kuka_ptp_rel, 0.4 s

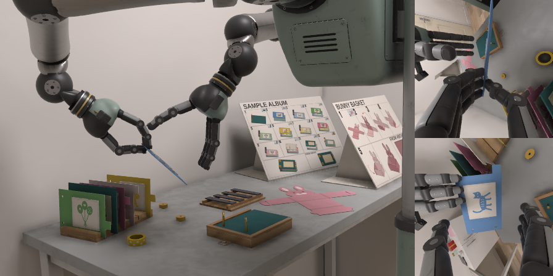R joints 87 21 -100 130 -54 -39 -50, 408 100 225, 36 53 -77, -44 -63 -64, 126, tips 0 -75 145, 23 74 147, 0 74 147, -23 74 147. L joints 88 38 -103 77 -70 53 7, 499 132 219, -45 -64 -63, 36 51 -78, 0, tips 0 8 144, 23 -6 146, 0 -6 146, -23 -6 146. Torso joints 817. Base. Camera -289 830 376, 64 -76 -14, -77 -64 -4

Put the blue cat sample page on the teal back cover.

R: PTP_REL {A1 -0.52, A2 -0.54, A3 -0.20, A4 -1.10, A5 0.58, A6 -0.12, A7 -0.90}
L: PTP_REL {A1 0.46, A2 0.29, A3 -0.01, A4 1.03, A5 0.40, A6 0.33, A7 1.35}
L: GRIP(0.1)
